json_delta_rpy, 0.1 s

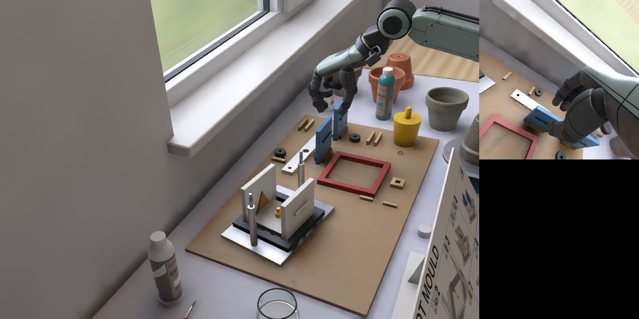R 584 -28 921, 3 -1 -100, 99 -14 3, 31, tips 20 31 148, 30 81 150, 8 81 150, -13 48 79. Camera 320 1020 1478, 38 -75 -55, -91 -41 -7

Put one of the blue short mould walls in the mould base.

{"arm": {"position": {"x": 0.4, "y": -23.4, "z": -2.9}, "grip": 0.26}}
